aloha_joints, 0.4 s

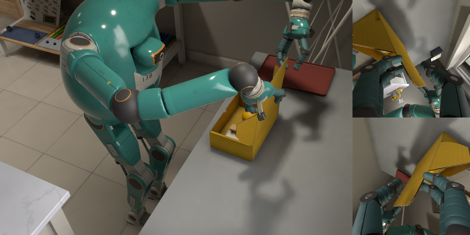R joints 91 51 -57 67 -69 75 5, 614 -100 1071, 13 60 -79, -84 -35 -40, 38, tips 0 -28 146, 12 31 147, -12 24 146. L joints 91 47 -51 58 -70 82 -2, 623 104 1076, 7 -62 -78, 82 -40 40, 34, tips 0 28 145, 12 -25 145, -12 -20 145. Torso joints 470. Base. Camera 836 -963 1835, -39 62 -68, 88 47 -8
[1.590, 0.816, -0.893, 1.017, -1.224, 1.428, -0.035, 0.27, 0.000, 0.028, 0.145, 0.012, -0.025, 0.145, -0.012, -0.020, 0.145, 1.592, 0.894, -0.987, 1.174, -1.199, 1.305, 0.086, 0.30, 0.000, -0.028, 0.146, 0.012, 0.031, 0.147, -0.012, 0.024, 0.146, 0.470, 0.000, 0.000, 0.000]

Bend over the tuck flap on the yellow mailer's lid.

[1.575, 0.801, -0.880, 1.050, -1.207, 1.381, -0.012, 0.16, 0.000, 0.028, 0.145, 0.012, -0.006, 0.143, -0.012, -0.026, 0.146, 1.578, 0.880, -0.974, 1.203, -1.186, 1.248, 0.114, 0.18, 0.000, -0.028, 0.145, 0.012, -0.002, 0.138, -0.012, 0.025, 0.146, 0.470, 0.000, 0.000, 0.000]
